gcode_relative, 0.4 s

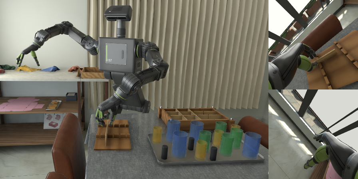R 356 -525 1007, 0 0 -100, 78 -63 0, 96, tips 15 -12 123, 21 106 124, 4 106 125, -13 107 122, -28 104 102. L 631 223 830, 0 0 -100, -43 90 0, 17, tips 15 -31 124, 23 -63 125, 6 -63 125, -10 -40 66, -21 -39 59. Base. Camera 1454 669 1219, -91 -35 -24, -37 93 4

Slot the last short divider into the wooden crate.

T2 G91 G1 X-0.1 Y0.1 Z-18.6 A0.0 B0.0 C0.0 S5.4
T2 M100 (thumb) 0.1 -7.6 -2.9
T2 M100 (index) -0.2 4.3 -1.5
T2 M100 (middle) 0.8 3.4 -1.8
T2 M100 (ring) 0.0 -0.1 -3.2
T2 M100 (little) 0.7 0.1 -3.2
